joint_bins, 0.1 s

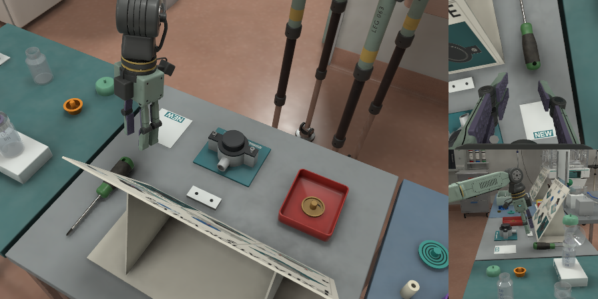R joints 44 96 -80 91 -91 87 -139, 828 38 101, 23 9 -97, 12 -99 -6, 46. Torso joints 617. Camera 1087 562 734, -44 -46 -77, -74 68 2

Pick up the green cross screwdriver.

125 126 126 119 126 124 111 98 128
